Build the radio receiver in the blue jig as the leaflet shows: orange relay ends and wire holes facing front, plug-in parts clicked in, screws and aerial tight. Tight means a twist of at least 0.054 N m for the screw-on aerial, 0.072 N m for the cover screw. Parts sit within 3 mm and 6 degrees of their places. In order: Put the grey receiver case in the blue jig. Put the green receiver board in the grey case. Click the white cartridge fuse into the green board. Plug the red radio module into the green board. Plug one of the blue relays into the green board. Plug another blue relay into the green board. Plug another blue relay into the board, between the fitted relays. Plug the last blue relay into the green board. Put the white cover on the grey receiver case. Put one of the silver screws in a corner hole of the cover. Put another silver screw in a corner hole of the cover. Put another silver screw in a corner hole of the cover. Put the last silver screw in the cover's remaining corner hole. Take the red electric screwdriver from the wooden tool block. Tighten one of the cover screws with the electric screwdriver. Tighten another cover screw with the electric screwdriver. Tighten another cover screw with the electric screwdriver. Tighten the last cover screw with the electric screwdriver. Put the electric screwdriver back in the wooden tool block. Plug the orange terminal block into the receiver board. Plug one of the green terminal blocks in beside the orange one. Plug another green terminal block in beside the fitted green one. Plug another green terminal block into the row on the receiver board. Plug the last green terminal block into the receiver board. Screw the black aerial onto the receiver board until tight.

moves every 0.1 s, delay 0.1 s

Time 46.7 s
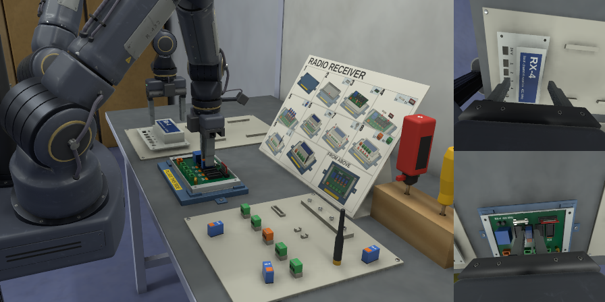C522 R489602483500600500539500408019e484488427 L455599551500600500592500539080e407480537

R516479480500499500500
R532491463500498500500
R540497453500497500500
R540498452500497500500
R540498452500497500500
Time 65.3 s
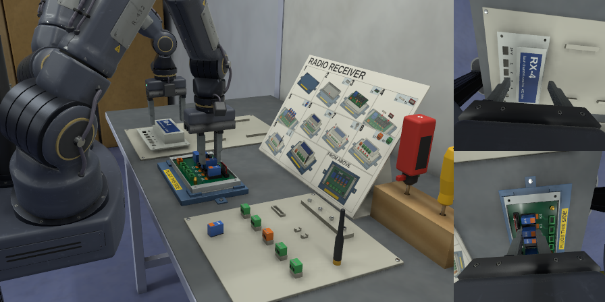C522 R491601479500600500408500462027e475483430 L455599551500600500592500539080e407480537

R499511498
R499512499
R499513499
hold
R499512499
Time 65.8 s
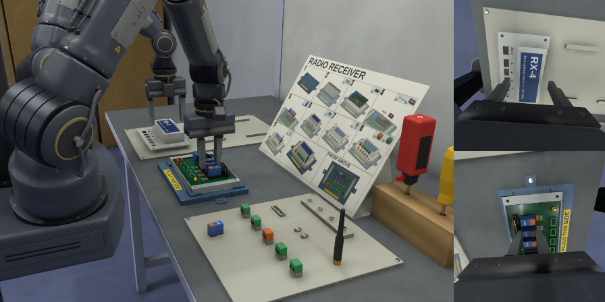C522 R491603479500600500408500461027e476485432 L455599551500600500592500539080e407480538

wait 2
R499505499
R499500499501501500510
R499499499501501500505
hold
R499499499500500500500
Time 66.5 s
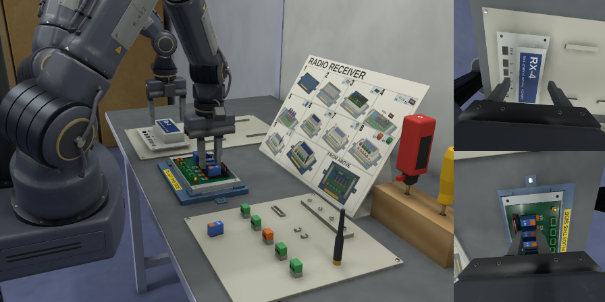C522 R491604479500600500408500462027e475485431 L456599551500600500592500539080e407480537

hold
hold
hold
hold
R499497499
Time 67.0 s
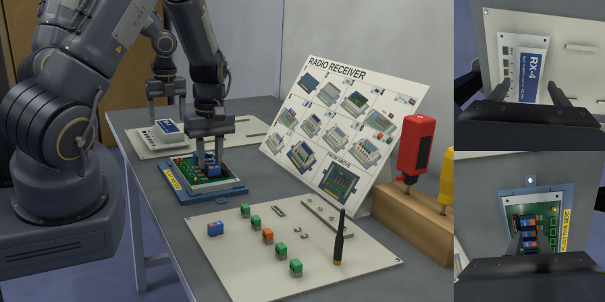C522 R491603479500600500408500462032e475484431 L455599551500600500592500539080e407480537

R500486499
R500476494500500500510
R502478473500498500500
R503487449500497500500
R505494436500496500500e499486452
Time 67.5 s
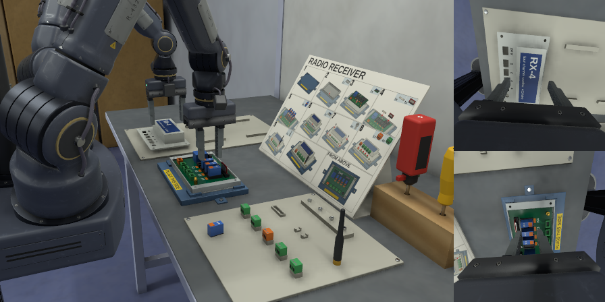C522 R491596472500600500408500460032e473480424 L455599551500600500592500539080e407480537

R505496435500496500500
R505496437500496500500
R504496436500496500500
R504497435500496500500
R504499438499496500500
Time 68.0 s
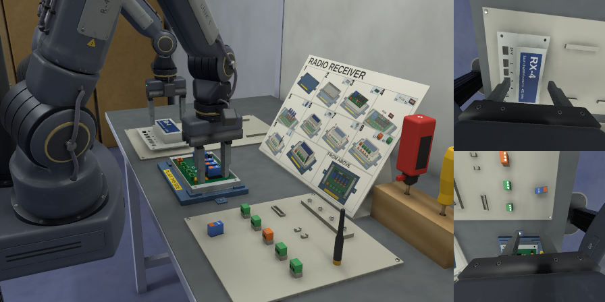C522 R494594438500600501411501454042e470474399 L455599551500600500592500539080e407480538

R503503449499497500500
R502508464499498500500
R502518481
R500524493
R499517499
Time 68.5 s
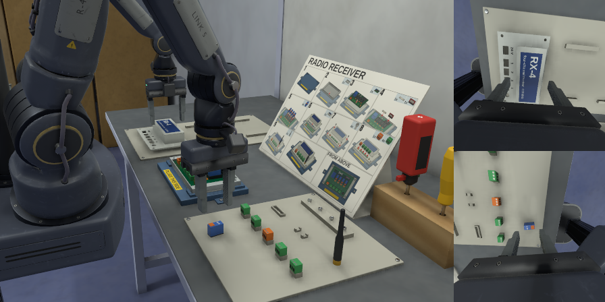C522 R496599419500600500413500450042e467473387 L455599551500600500592500539080e407480538

R499505500
hold
hold
hold
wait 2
R500507499
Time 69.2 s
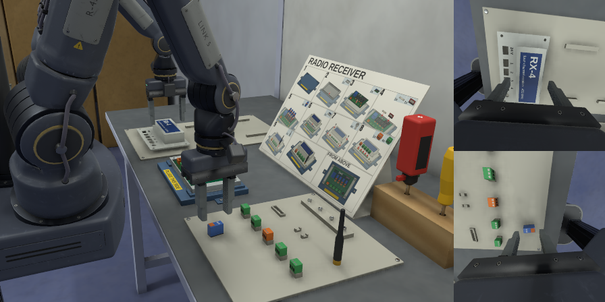C522 R496602419500600500413500450042e471475391 L455599551500600500592500539080e407480537

R500515499
R500518499
R499514499
R499507500
R499502500
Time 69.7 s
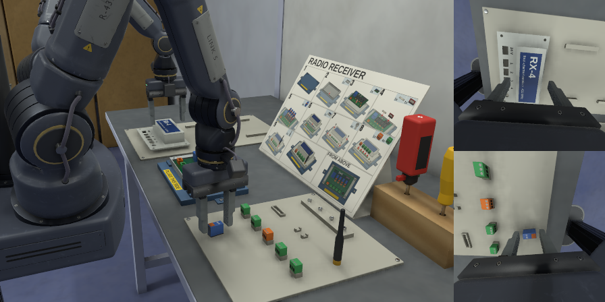C522 R496609419500600500413500450042e477477395 L456599551500600500592500539080e407480537

hold
R499500499500500500460
R499499499500500500460
R499499499500500500460
R499500500501500500464
hold
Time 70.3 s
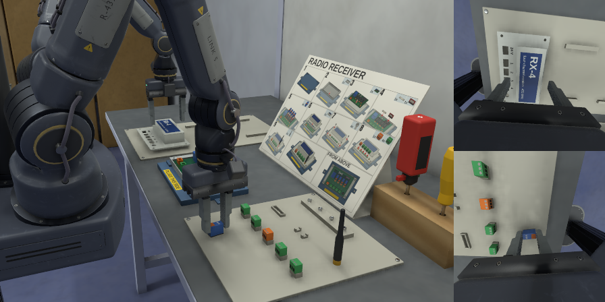C522 R496609419500600500413500450027e477478396 L455599551500600500592500539080e407480537

hold
R500497499
R500482499
R500467500
R499474500
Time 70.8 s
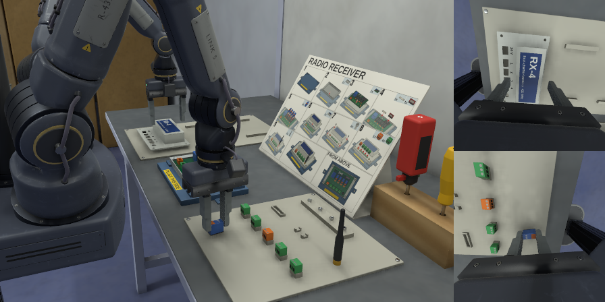C522 R496606419500600500413500450027e474476393 L456599551500600500592500539080e407480538

R499490500
hold
hold
R499499499
hold
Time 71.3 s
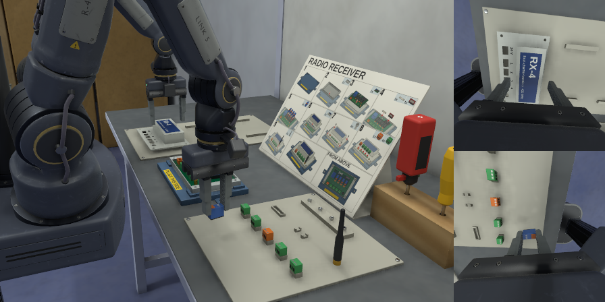C522 R496599419500600500413500450027e469474389 L456599551500600500592500539080e407480538

R499498501
R498489511500501500500
R496481524
R494482543500502500500
R492488558500503500500
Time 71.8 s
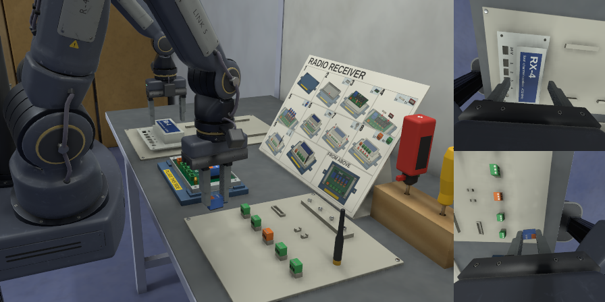C522 R496595424500600500413500451027e466473389 L455599551500600500592500539080e407480537

R491494565500504500500e514505538
R491497566500504500500e514507541
R491497568500503500500
R490497567501503500500
R490498565501504500500
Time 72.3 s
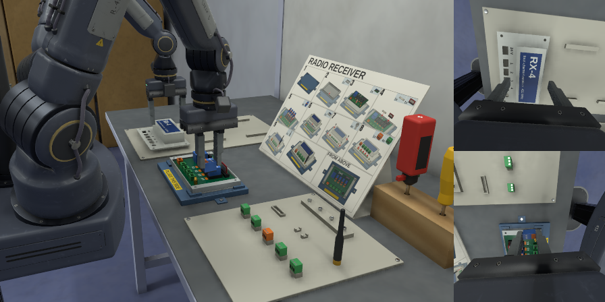C522 R491592458500600499410500457027e471475409 L456599551500600500592500539080e407480537

R491500565501504500500
R493504552
R495509537501502500500
R497518519
R499524505
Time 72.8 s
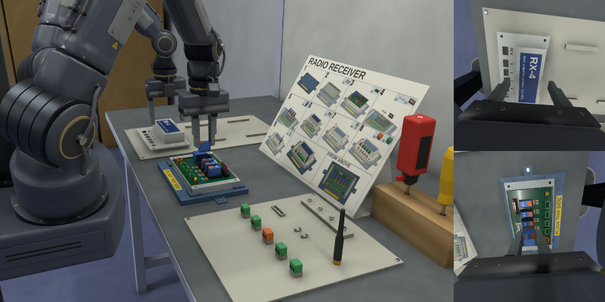C522 R487593487500600500408499462027e472482431 L455599551500600500592500539080e407480537

R500517499
hold
R500500498
hold
hold
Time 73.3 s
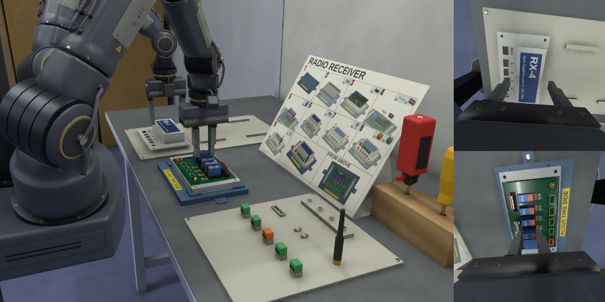C522 R487600489500600500407500462027e473485436 L455599551500600500592500539080e407480537

hold
R499501499
R499504499
R500508499e505505503
R500510498e506506505
R500512498e504506506
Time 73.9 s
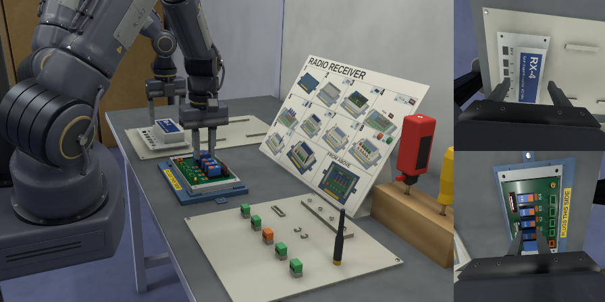C522 R487602489500600500407500462027e474486437 L455599551500600500592500539080e407480537

R499513499e503507508
R499514499e503508507
Re503507506
R500513499500500500500
hold
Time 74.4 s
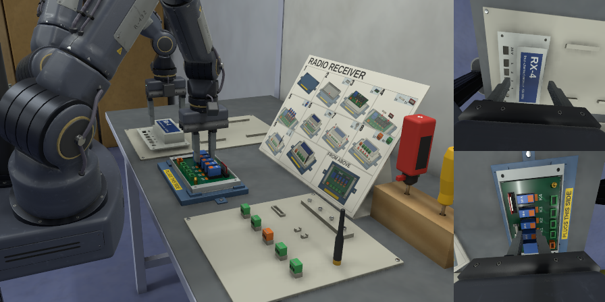C522 R487603489500600500407500462027e474487437 L455599551500600500592500539080e407480538

hold
R500506499
R500501499500500500510
R500499499500500500507
hold
hold
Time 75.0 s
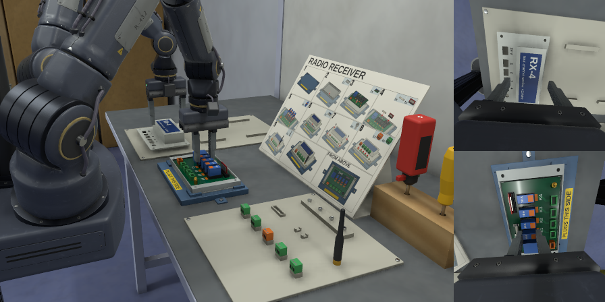C522 R487603489500600500407500462029e474487437 L455599551500600500592500539080e407480537

hold
hold
R499497499 L499501499
R499486499 L499510498
R502476497500497500486 L499519498
R513480489500480500500 L499519499
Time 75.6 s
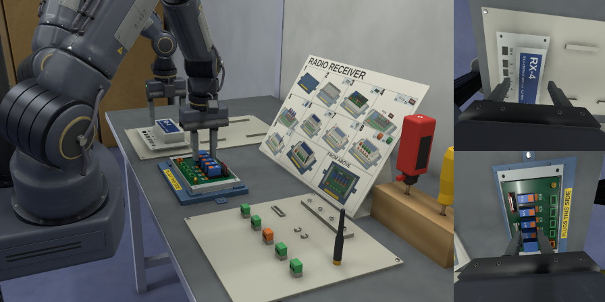C522 R487601489500600500407500462034e473486436 L455600551500600500592500539080e408481538

R525491480500461500500 L500514499500500500460
R532497475500451500500e530506470 L500508499500500500460
R533498475500449500500e529508469 L500502499501500499460
R532498475500449500500e526509471 L499499499501500499460
R531499476500450500500e522510472 L499499499500500500460
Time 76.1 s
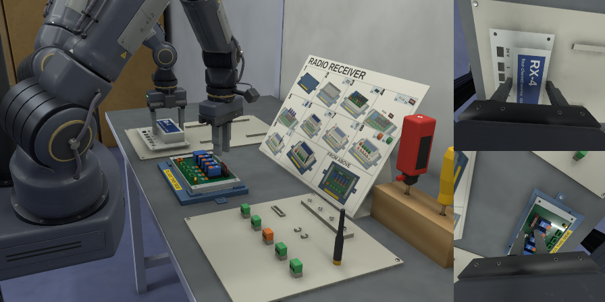C522 R499595480500600500450500413020e483486422 L455607551500600500592500539064e412484541

R532499476500450499500e521511472 L499499499500500500490
R533499476500450500500 L500499499500500500490
R533498475500450500500 L500499499500500500490
R532499475500449500500
R531498476500449499500
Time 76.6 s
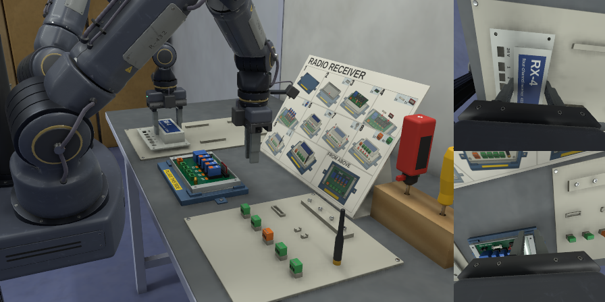C522 R519595466500600500546500411020e495493404 L455607551500600500592500539059e412483541

R532498476500449499500
R532499476500450500500
R532500475500449500500
R532500476500450500500e513520478
R530501477500452499500
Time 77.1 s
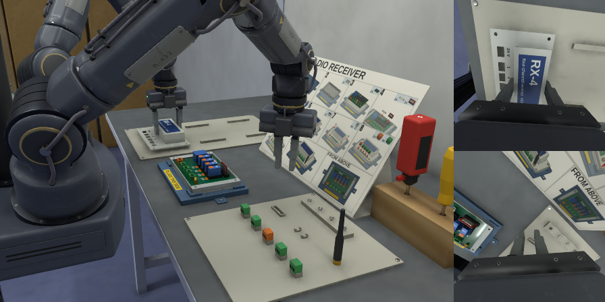C522 R534594455500600500597500474020e501499395 L455607551500600500592500539059e412483541

R525505481500458499500
R517509487500469500500
R508517493500482500500
R502524497 L499497500
R499518499 L499481500
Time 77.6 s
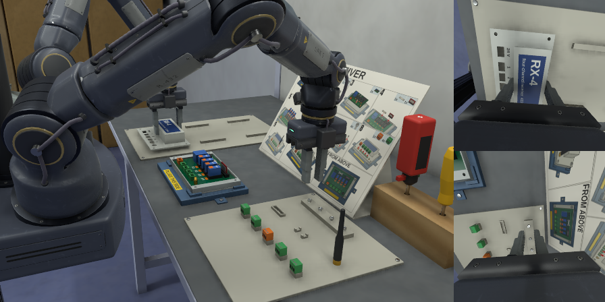C522 R546600447499600500592501538020e506509388 L455607551500600500592500539059e412483541

L499467500
L499473499
hold
L500499499
hold
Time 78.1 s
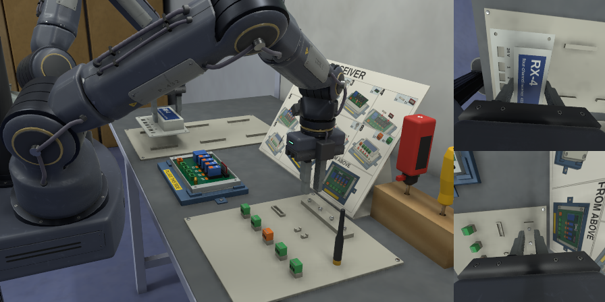C522 R546603447500600500592500538020e507509388 L455597551500600500592500539059e406479537

R499499500
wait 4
R499499500
hold
hold
hold
L505491490
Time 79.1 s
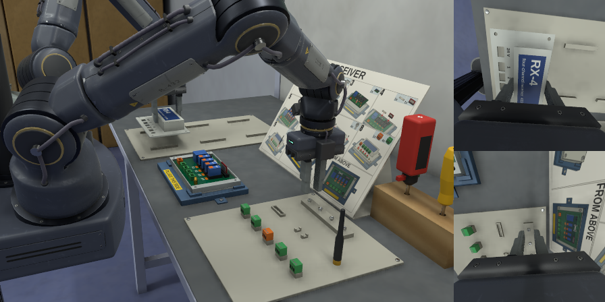C522 R546603447500600500592500538020e507509389 L455598551500600500592500539059e406479537

L511484478
L518484463
L523490453
L526493448
L526495446500501500500
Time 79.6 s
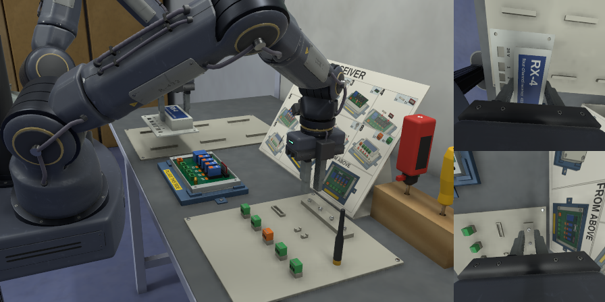C522 R546603447500600500592500538020e507509389 L464592534500600500592500539059e408477533

L526495447
L527495447
L527495448
L526495447
L527496446
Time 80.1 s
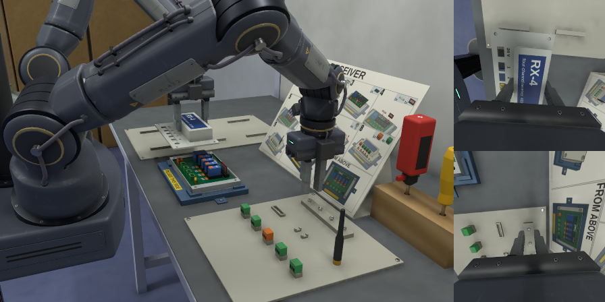C522 R546603447500600500592500538020e507509389 L479590507500600501592500539059e422478527

L526498448
L521502457499501500500
L514507470
L507512485
L502515495
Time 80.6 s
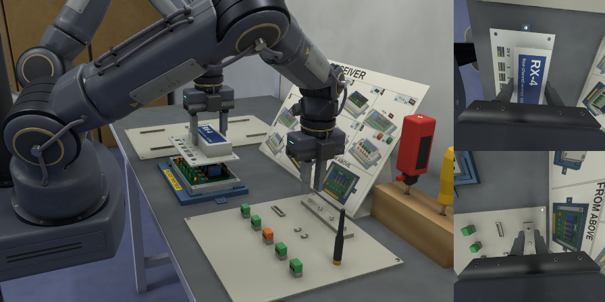C522 R546603447500600500592500538020e507509389 L491591485500600500593500538059e438482518

L499515500
L499514501
L499513501
L499512500
L498508500
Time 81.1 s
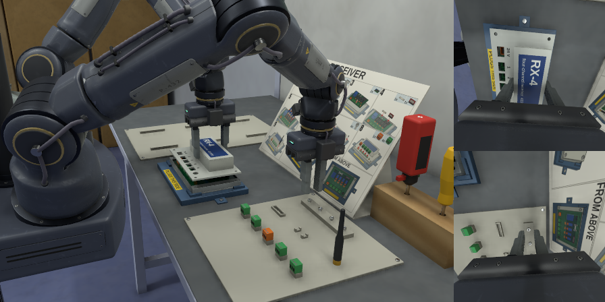C522 R546603447500600500592500538020e507509389 L491599485500600500593500538059e444486517

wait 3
L499499501
hold
L499501501
L499504500
L499506500
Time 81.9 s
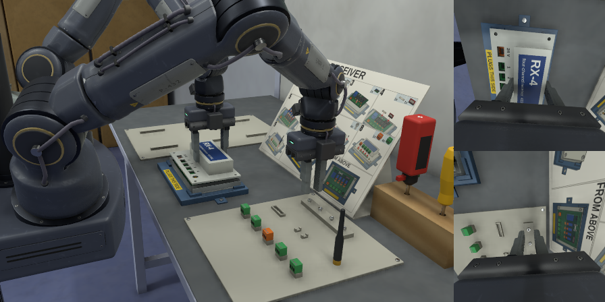C522 R546603447500600500592500538020e507509389 L491601485500600500593500538059e446487516

L499506500
hold
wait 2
L499501500500500500513
hold
hold
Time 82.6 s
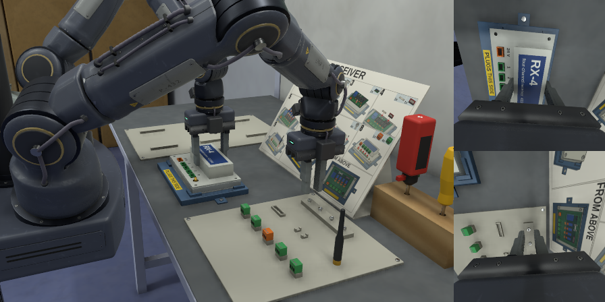C522 R546603447500600500592500538020e507509389 L491603485500600500593500538059e446487516

hold
hold
hold
R498503500 L499492500
R498509501 L499479500
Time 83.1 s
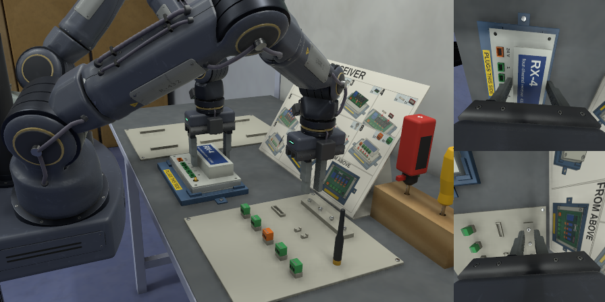C522 R546603447500600500592500538020e507509389 L491603485500600500593500538072e447488516

R497513501 L497463504
R498514500 L494450510
R499510500500500499480 L489449522
R499504500 L483460536
R499500501500500500500 L479474548
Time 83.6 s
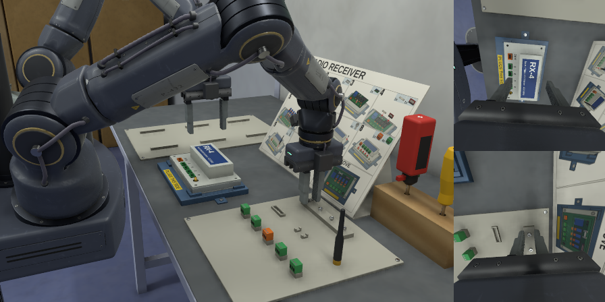C522 R545609447500600500592500538020e508512390 L488582491501600500593499538072e432480520

L476485555
L474492556
L474495557
L474496557
L475496555
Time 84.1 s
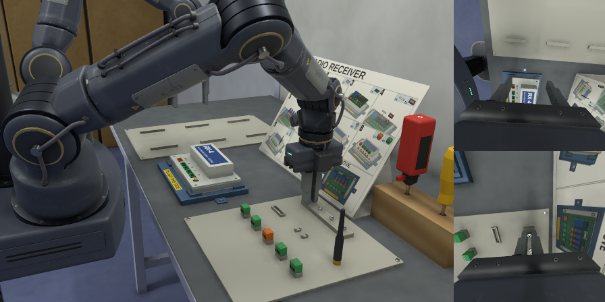C522 R545609447500600500592500538008e509512390 L475576520501600499593500538072e410475527

L474495557
L475495556
R499490500 L477496552
R499472500e494490495 L481497541
R499468499 L487497526
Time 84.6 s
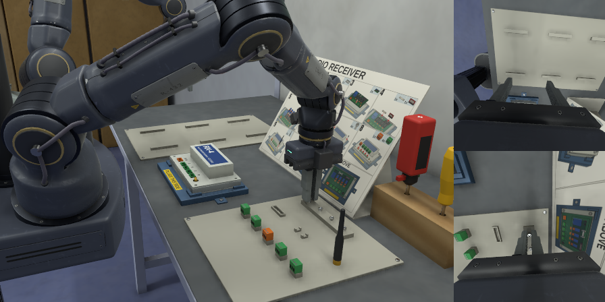C522 R545607447500600500592500538008e508511390 L463574548501600499593500538072e399474528

R499482498 L494498511
hold
hold
hold
hold
hold
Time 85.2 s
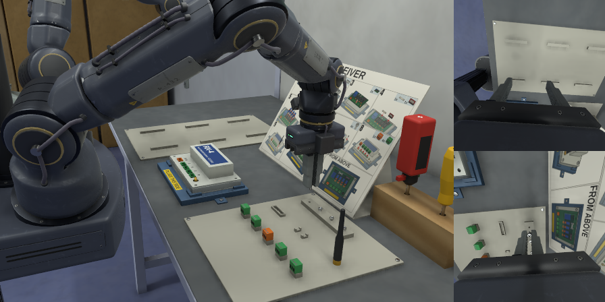C522 R545600447500600500592500538008e506508388 L460574553500600500593500538072e397474529

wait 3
R492487504 L499499499
R483475511
R467474522
R453484530
R446492536
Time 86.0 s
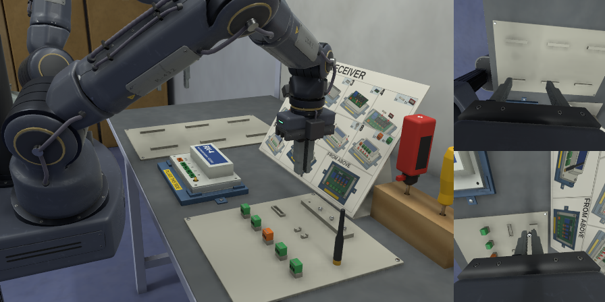C522 R536592454500600500592500538008e502501391 L460574553500600500593500538072e397474528

R445497537
R445499535e497494525
R445499535e497496527
R446499535e496497531
R445499536
